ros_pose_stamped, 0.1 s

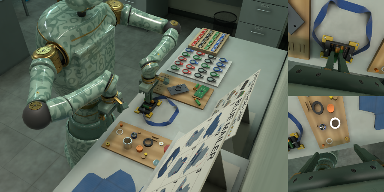R 349 -214 130, -1 0 -100, 1 -100 0, 110. L 389 44 54, 0 1 -100, -1 -100 -1, 13. Base. Camera 898 -881 1049, -37 63 -68, 87 49 -2
right_pose: {position: {x: 0.3494, y: -0.2141, z: 0.1297}, orientation: {x: 1.000, y: 0.003, z: -0.003, w: 0.001}}
right_gripper: {position: 0.1100}
left_pose: {position: {x: 0.3888, y: 0.0437, z: 0.0538}, orientation: {x: -1.000, y: 0.005, z: 0.002, w: 0.004}}
left_gripper: {position: 0.0127}
base: {forward: 0.0000, left: 0.0000, turn_left: 0.000}

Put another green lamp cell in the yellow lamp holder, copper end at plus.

right_pose: {position: {x: 0.3494, y: -0.2140, z: 0.1297}, orientation: {x: 1.000, y: 0.003, z: -0.003, w: 0.001}}
left_pose: {position: {x: 0.3889, y: 0.0433, z: 0.0528}, orientation: {x: -1.000, y: 0.006, z: 0.000, w: 0.003}}
left_gripper: {position: 0.0060}
base: {forward: 0.0001, left: 0.0002, turn_left: 0.000}
